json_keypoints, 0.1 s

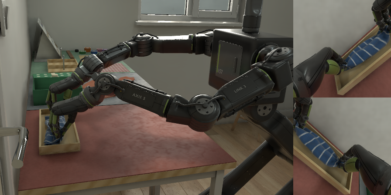R 726 -136 42, 25 4 -97, 95 17 25, 0, tips 15 38 126, 22 51 126, 4 51 126, -13 47 122, -28 49 109. L 727 63 45, 25 -6 -97, -95 20 -26, 0, tips 15 -39 125, 22 -51 126, 4 -48 126, -12 -47 122, -28 -49 109. Base. Camera 767 1031 476, -30 -90 -31, -95 31 4
{"right": {"points": [696.3, -140.1, 157.8, 716.3, -137.4, 39.0, 735.4, -133.9, 44.0], "thumb": [15.3, 38.0, 125.5], "index": [21.7, 51.3, 126.0], "middle": [3.9, 51.4, 125.5], "ring": [-12.6, 47.1, 121.7], "little": [-27.6, 49.0, 109.0]}, "left": {"points": [696.7, 70.0, 161.1, 717.5, 65.4, 42.5, 736.4, 61.4, 47.7], "thumb": [15.5, -38.5, 125.4], "index": [22.1, -51.4, 125.9], "middle": [4.4, -47.7, 125.9], "ring": [-12.3, -47.0, 122.0], "little": [-28.0, -48.6, 109.5]}, "base": [0.0, 0.0, 0.000]}

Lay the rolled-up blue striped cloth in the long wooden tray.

{"right": {"points": [696.1, -139.1, 158.3, 716.2, -136.3, 39.6, 735.2, -132.8, 44.6], "thumb": [16.4, 57.1, 118.8], "index": [20.4, 40.8, 122.1], "middle": [4.3, 47.1, 123.5], "little": [-27.5, 49.7, 109.0]}, "left": {"points": [697.0, 70.3, 161.6, 717.8, 65.6, 43.1, 736.8, 61.7, 48.3], "thumb": [16.3, -56.1, 118.9], "index": [20.5, -41.7, 122.0], "middle": [4.7, -42.5, 123.2]}, "base": [-0.1, 0.0, 0.000]}
